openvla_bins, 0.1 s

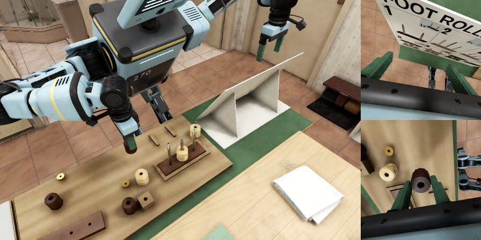R -172 72 740, 2 71 71, -57 -57 59, 39. L 360 -273 901, 2 71 71, -77 46 -44, 110. Base. Camera 702, -2 -71 -71

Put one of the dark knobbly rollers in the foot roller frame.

143 122 119 128 128 128 68 128 128 128 128 128 128 255 128 128 128
